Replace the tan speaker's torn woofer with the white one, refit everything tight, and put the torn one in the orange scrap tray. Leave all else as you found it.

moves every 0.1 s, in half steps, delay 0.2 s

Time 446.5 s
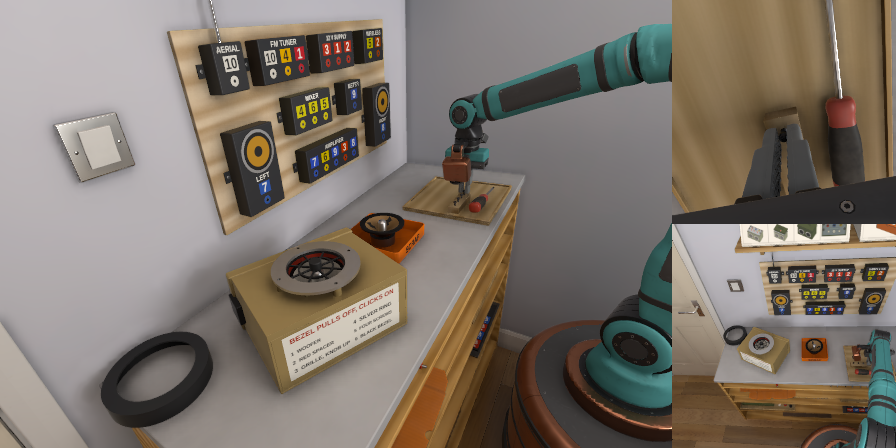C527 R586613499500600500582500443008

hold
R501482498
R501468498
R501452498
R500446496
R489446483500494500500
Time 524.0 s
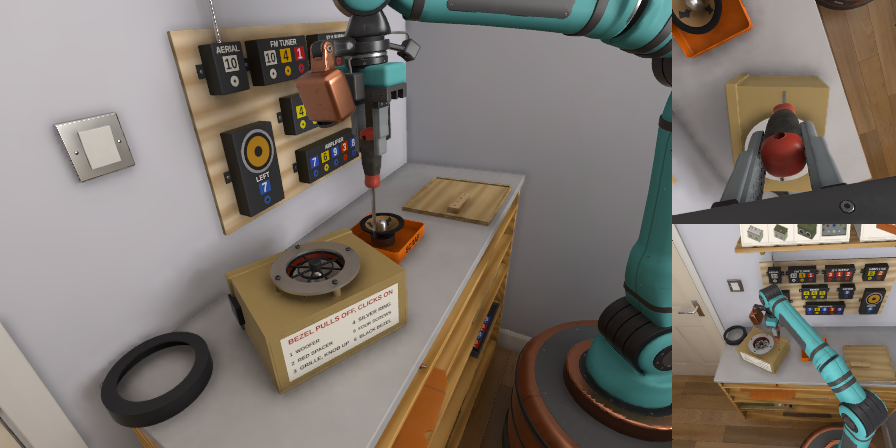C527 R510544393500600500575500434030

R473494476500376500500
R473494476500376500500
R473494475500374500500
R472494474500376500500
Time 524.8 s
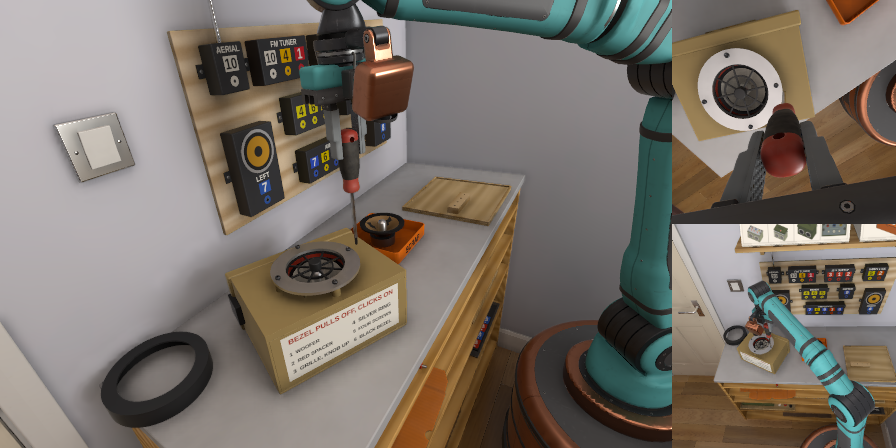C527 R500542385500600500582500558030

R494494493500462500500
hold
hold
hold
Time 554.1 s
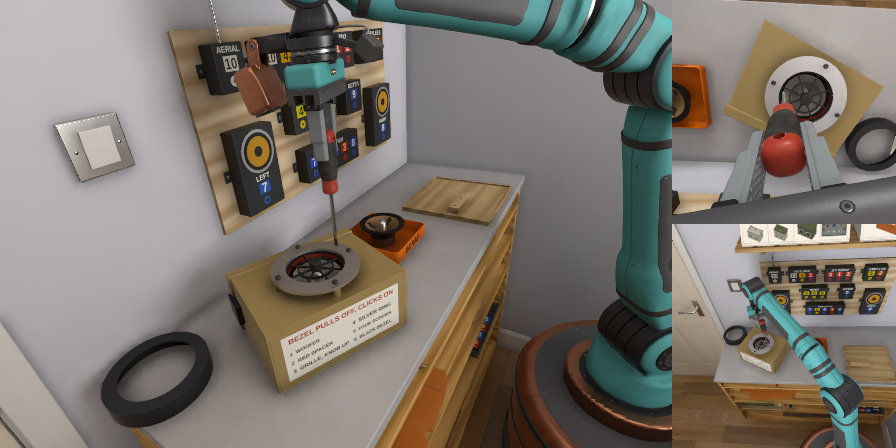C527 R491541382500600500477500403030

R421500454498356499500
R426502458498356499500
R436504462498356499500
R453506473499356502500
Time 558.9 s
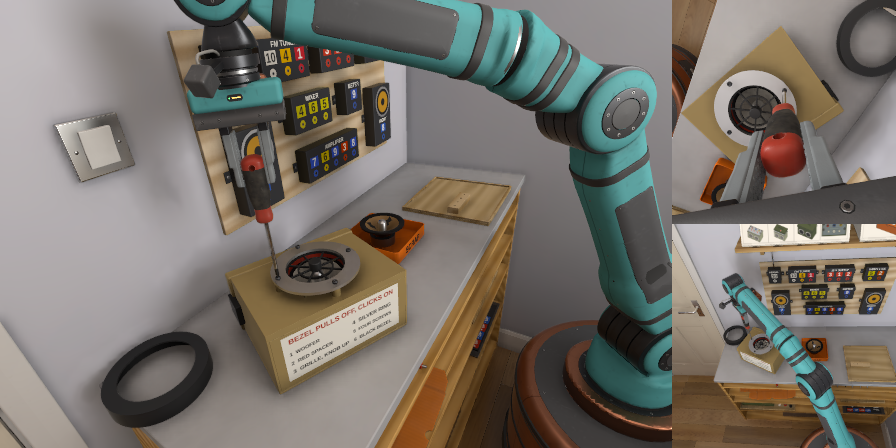C527 R468543368501600500402500479030

R506496502500350500500
R505496504500350500500
R503498503500350500500
R503498503499350502500
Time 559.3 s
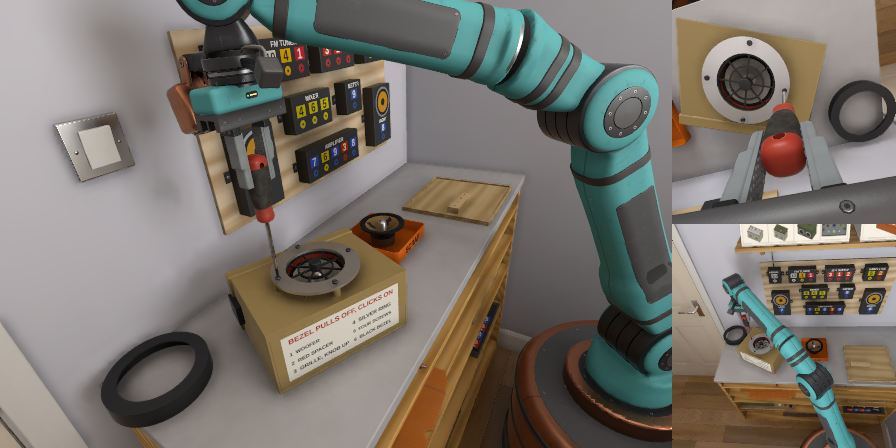C527 R468543368501600500458500409030

R503496503499350502500
R503496503499350502500
R503496503500350500500
R501498503500350500500
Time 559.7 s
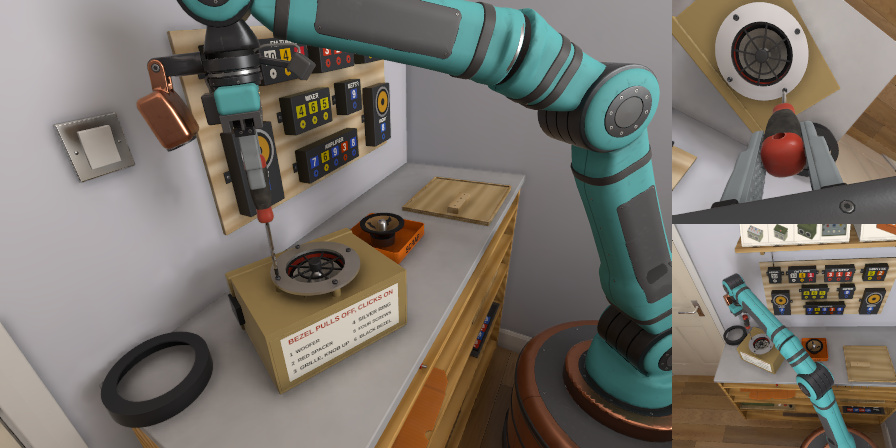C527 R468543369500600500538500408030

R501498503500350500500
R501496503500350500500
R501496503501350498500
R502496501501348498500
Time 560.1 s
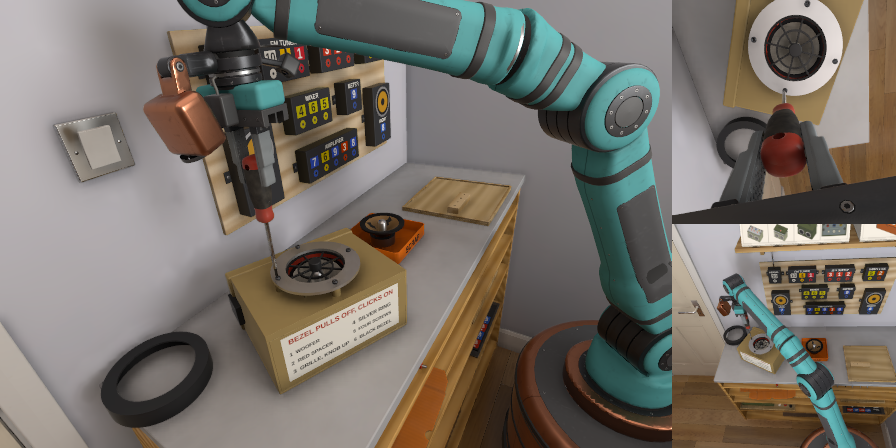C527 R468544369500600500590501456030

R502498501501348498500
R502498501500354500500
R502502501500392500500
R502508501500442500500
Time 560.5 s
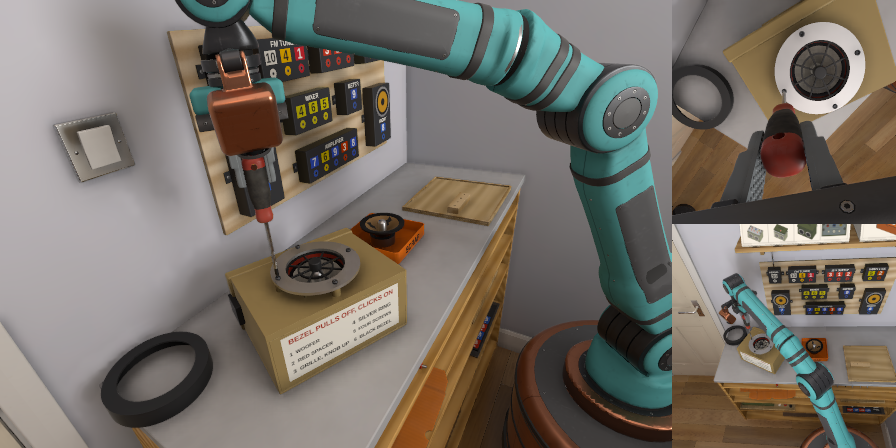C527 R468544369500600500593500537030

R502508501500514500500
R504506501500576500500
R504504501502620501500
R504504501500640500500
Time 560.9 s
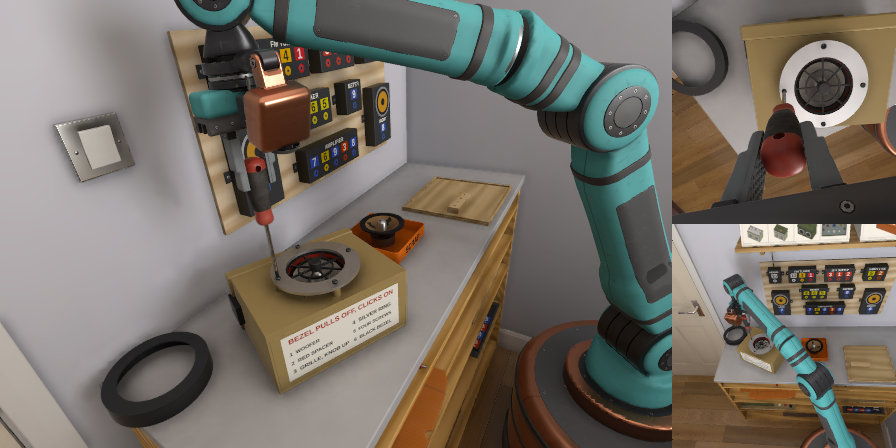C527 R468545369500600500580500560030

R504504501500648500500
R504504501500650500500
R504504500500652500500
R504504500502652501500
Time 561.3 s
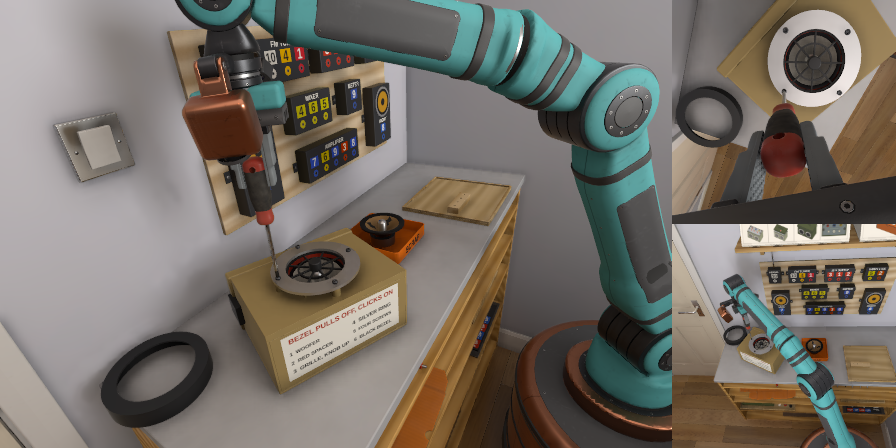C527 R468545369500600500598500480030

R504504500502652501500
R504504500502652501500
R504504500500654500500
R503504499500654500500
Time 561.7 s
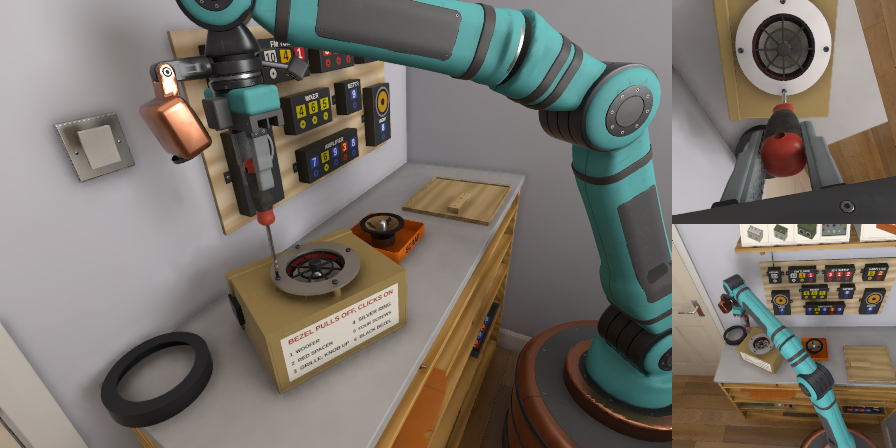C527 R468545369500600500560500420030

R503502499501652498500
R503504499501652498500
R503504499503652499500
R503504499503652499500
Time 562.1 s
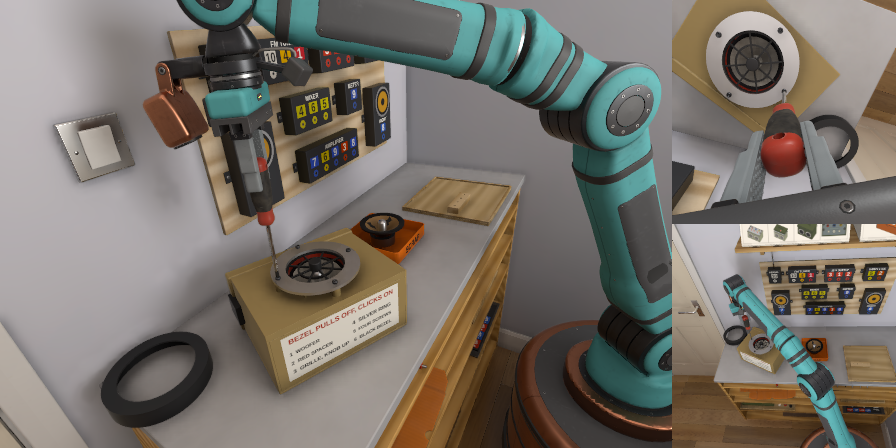C527 R468545368500600499482500402030

R500504500503652499500
R500504500501654498500
R500504500501654498500
R502504501501652498500
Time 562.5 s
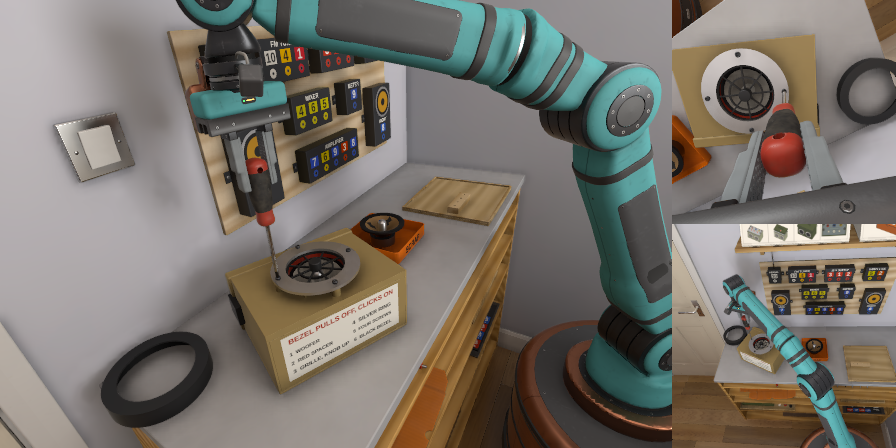C527 R468545368500600500410500456030

R502504501501652498500
R501504503501652498500
R501504503501650498500
R501502503501616498500
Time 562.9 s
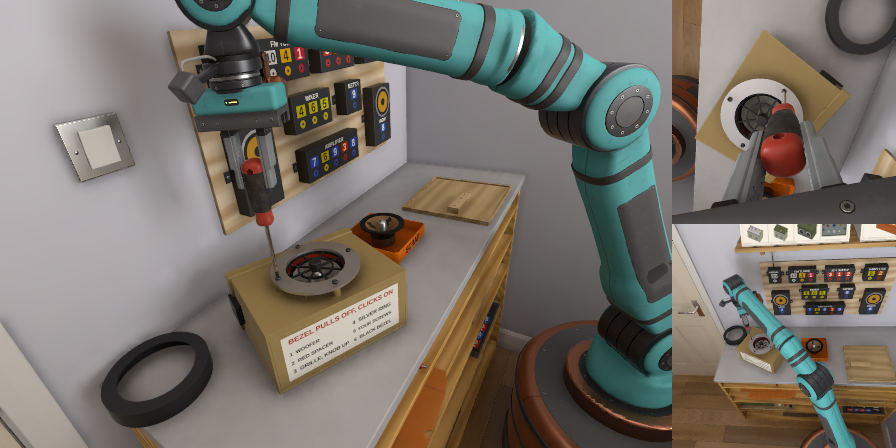C527 R468545368500600500404500526030

R502502501501570498500
hold
hold
hold
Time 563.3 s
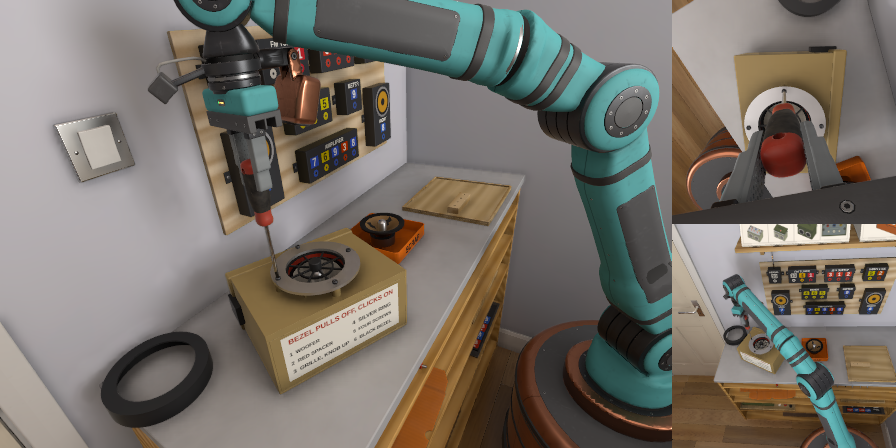C527 R467545368500600500434500575030

hold
R502496501
R502490501500494500500
R504488501500456500500
R506488500500412500500
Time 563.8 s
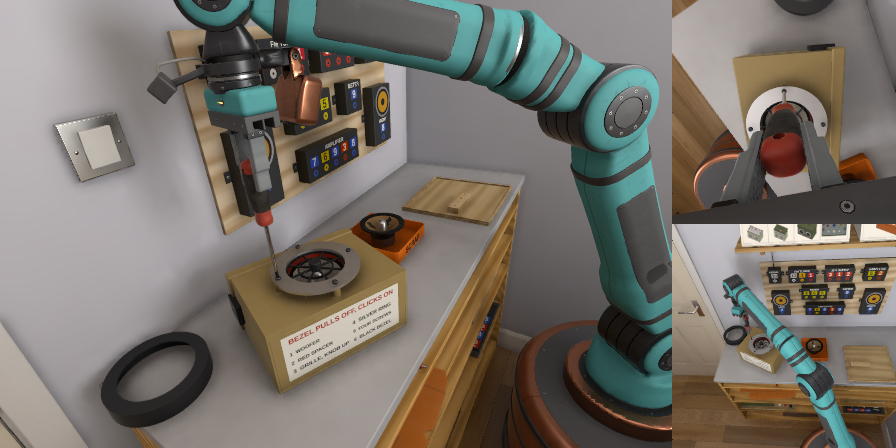C527 R467545368500600500436500577030

R506490500500376500500
R504494500500360500500
R504496500499352502500
R504496500499350502500
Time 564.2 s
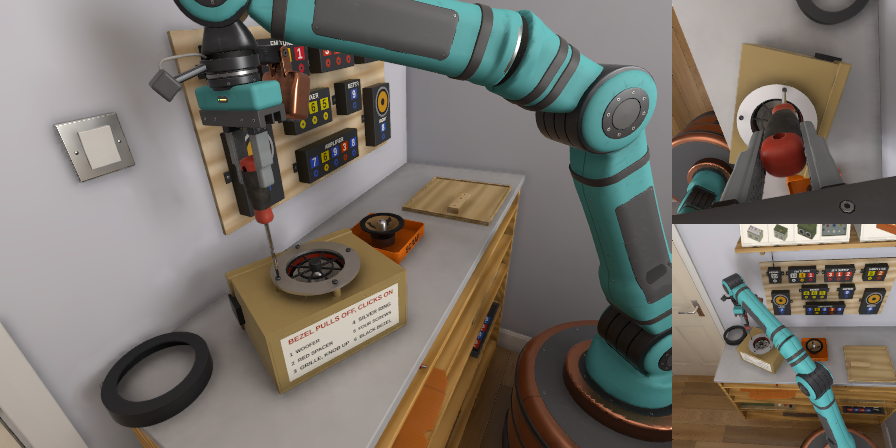C527 R468544368501600500413501549030

R506496502499350502500
R506496502499350502500
R506496502500350500500
R506496502500350500500
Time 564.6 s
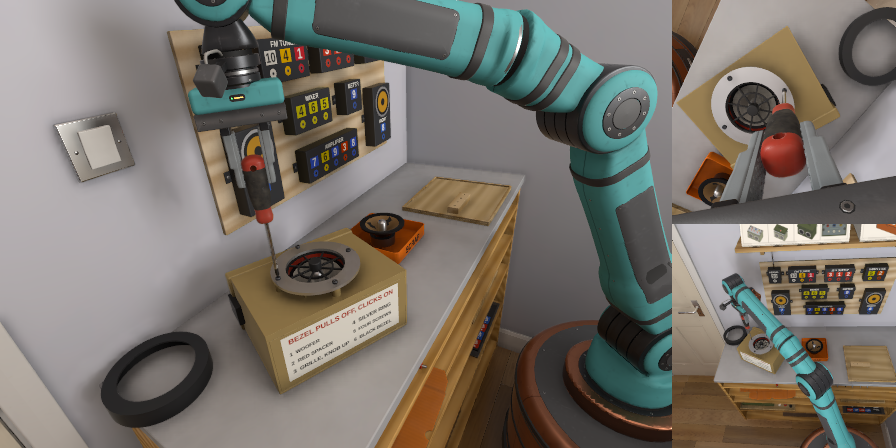C527 R468544368500600500408500460030

R506496502500350500500
R505498504499350502500
R503496503499350502500
R503496503500350500500
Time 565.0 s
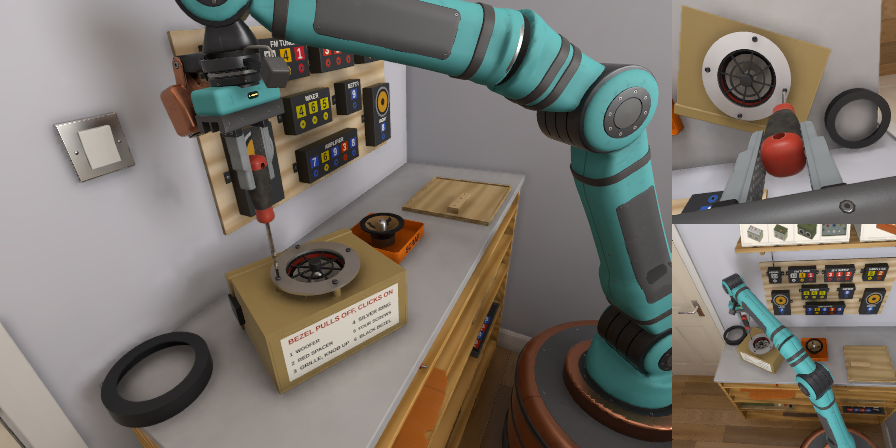C527 R468544368501600500458501409030

R503496503500350500500
R503498503500350500500
R503498503498350499500
R501496503498350499500
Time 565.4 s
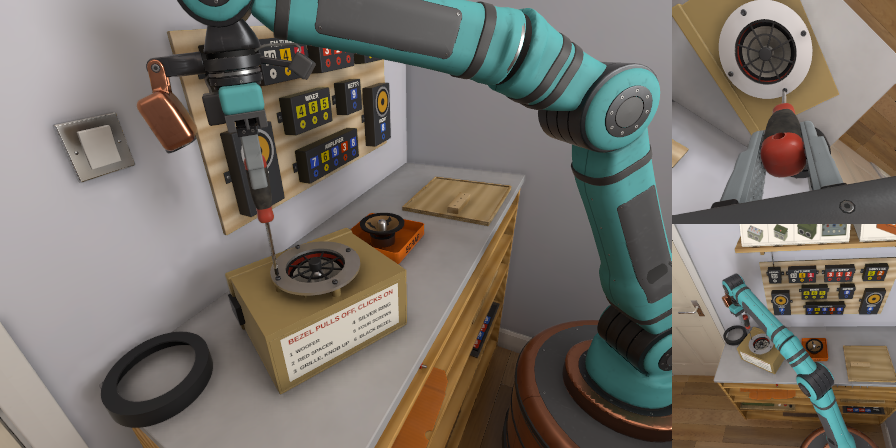C527 R468544369500600501547501412030

R501496503500348500500
R499496502500348500500
R501496503500350500500
R500498500500350500500
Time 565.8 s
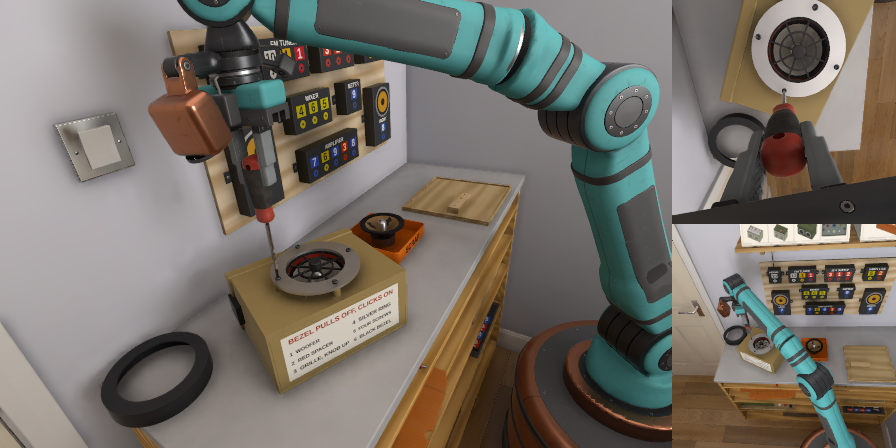C527 R468544369500600500594500465030

R500498500500356500500
R502504501500390500500
R502508501500440500500
R504508501500514500500
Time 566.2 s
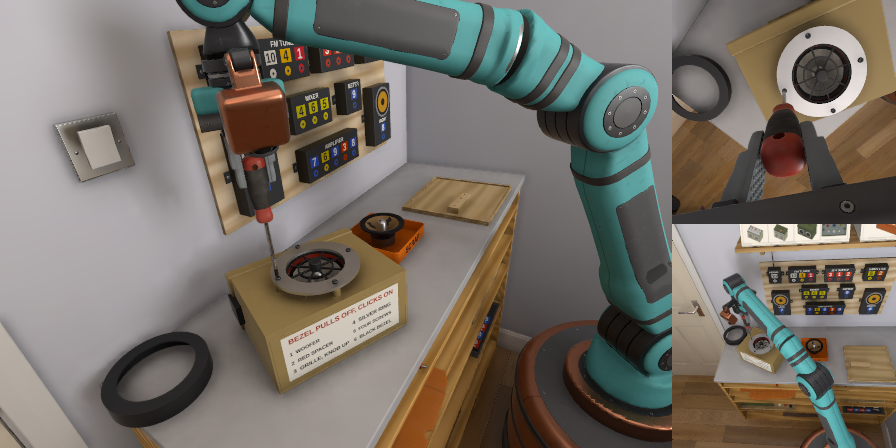C527 R467544369500600500589500545030

R504504501500576500500
R504502501500620500500
R504502501500640500500
R504502501500648500500
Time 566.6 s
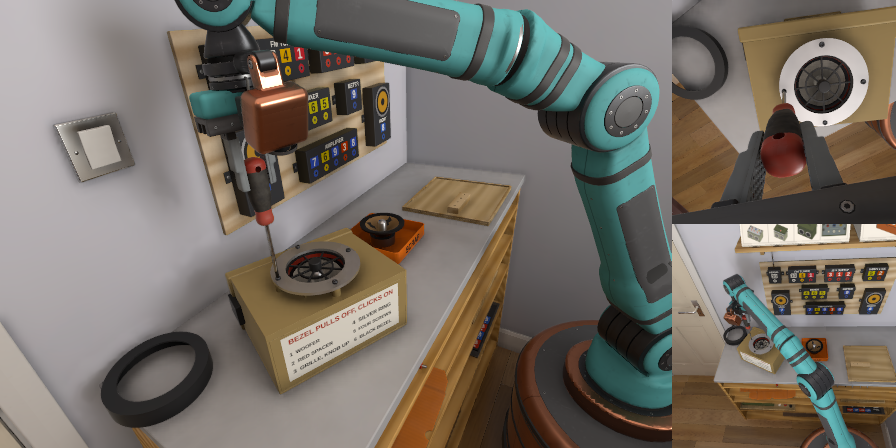C527 R468545369500600500584500554030

R506502502500652500500
R506502500500654500500
R504502500500654500500
R504502500503652499500
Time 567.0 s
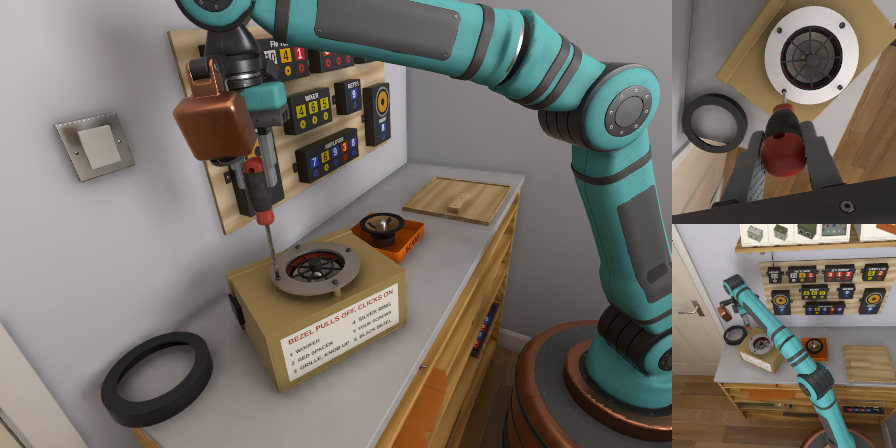C527 R468545369500600500598500480030

R503502499501652498500
R504502500501652498500
R504502500502654501500
R504502500502654501500
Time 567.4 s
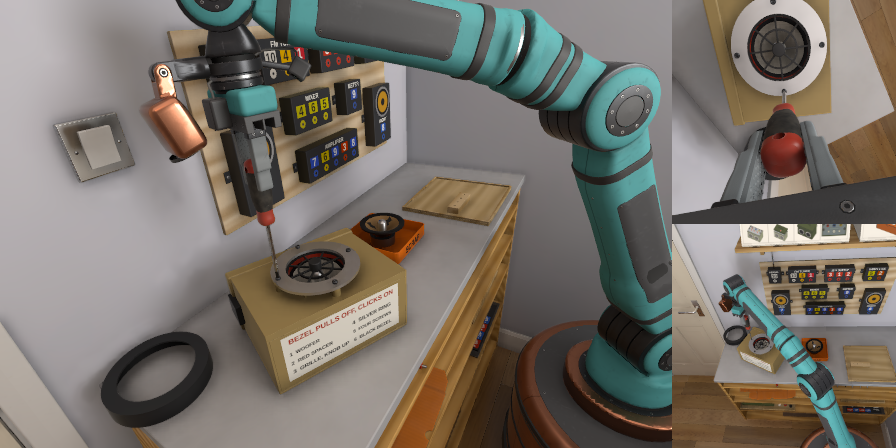C527 R468545369500600500552500414030

R503502499503652499500
R501502498501652498500
R501502498501652498500
R501502498501654498500
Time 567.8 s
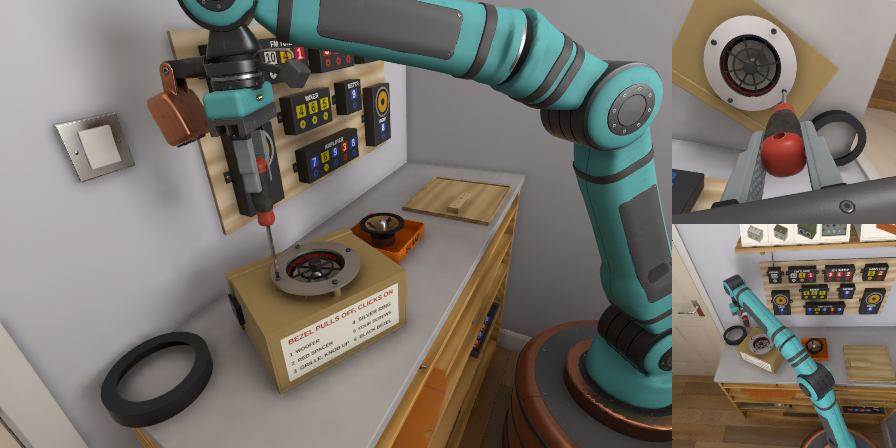C527 R468545368500600499472499404030

R502502501501654498500
R500504500501652498500
R500502500501652498500
R500502500501652498500
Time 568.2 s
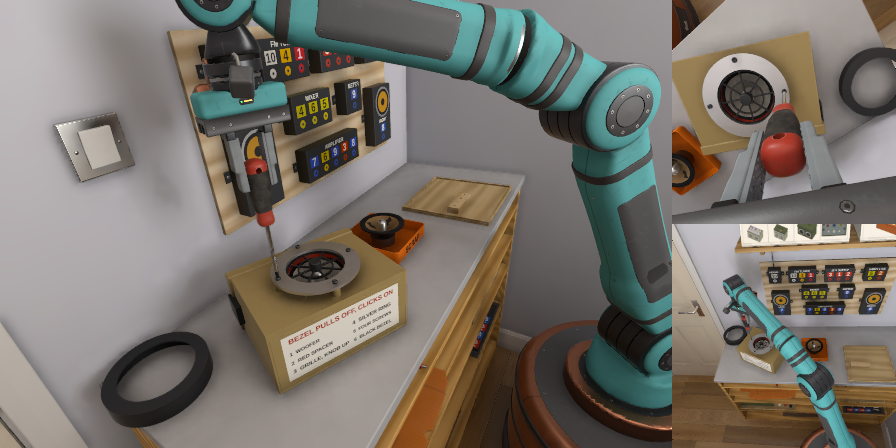C527 R468545368500600499410500456030

R502502501501654498500
R501502503500650500500
R501502503500616500500
R501502503501570498500
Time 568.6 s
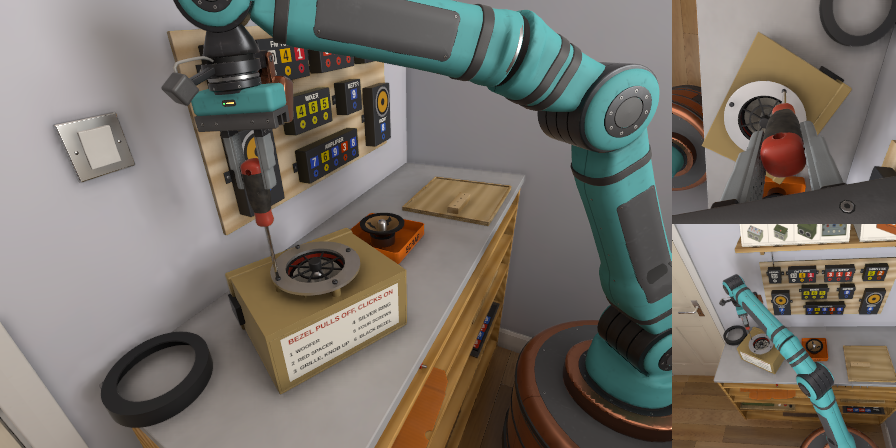C527 R468545368500600500407500536030

hold
hold
R504502501500506500500
hold
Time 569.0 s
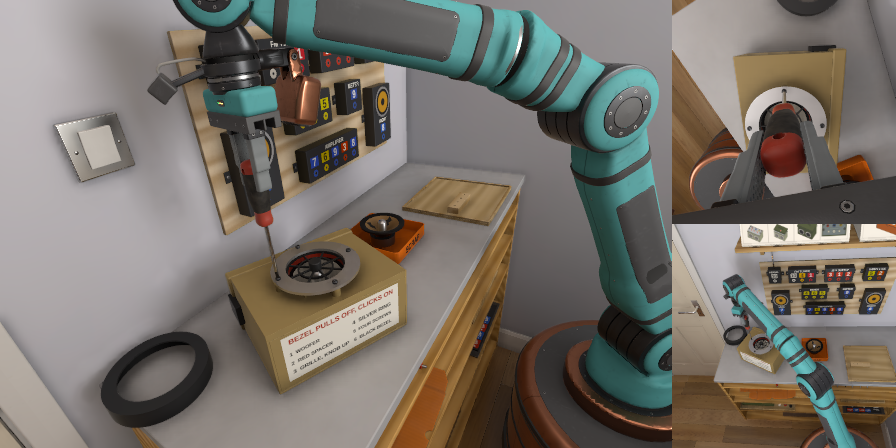C527 R467545368500600500435500576030

hold
R502496501
R503490499500494500500
R503488499500456500500
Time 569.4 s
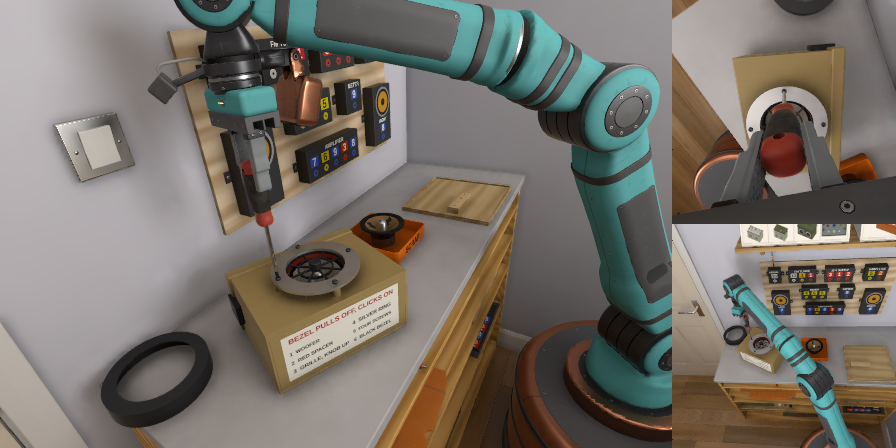C527 R467545368500600499436500577030

R504488500500414500500
R506490500500380500500
R506494500500364500500
R506496500499356502500
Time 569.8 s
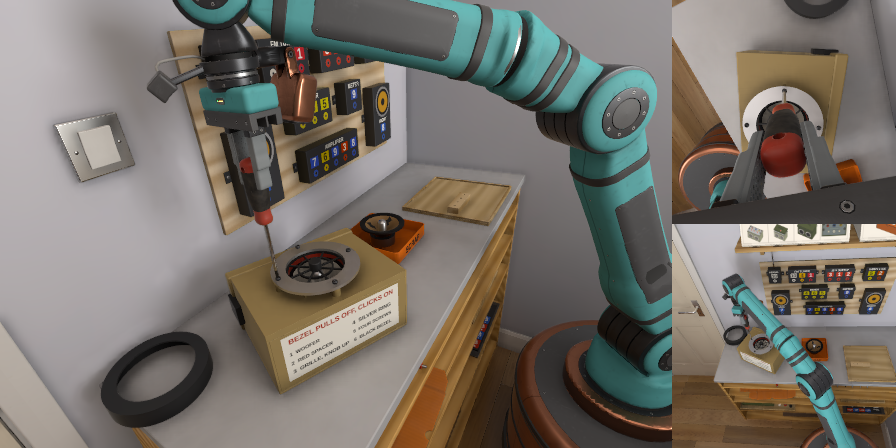C527 R467544368500600500423501564030

R504496500499354502500
R506496502499354502500
R506496502499354502500
R506498502499354502500
